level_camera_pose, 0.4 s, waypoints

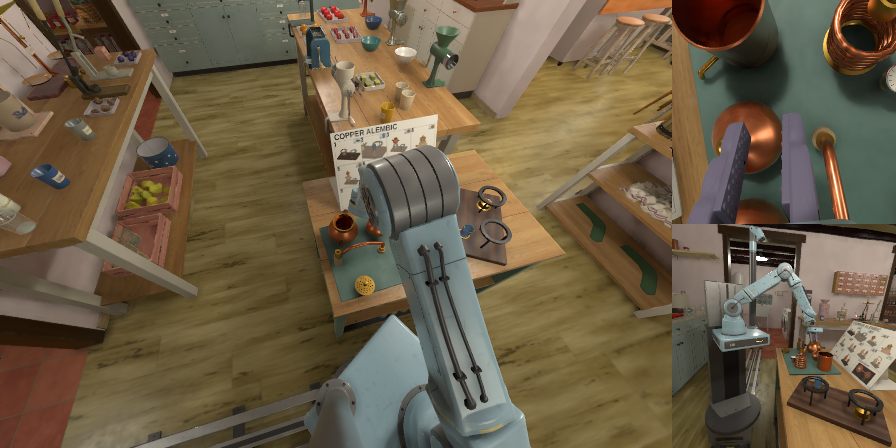R 190 637 411, 57 80 17, 31 -1 -95, 24. Camera 1548, 0 84 54, 100 0 0
R548659353557580517531499405024

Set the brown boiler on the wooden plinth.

R521660352550578538560500420023
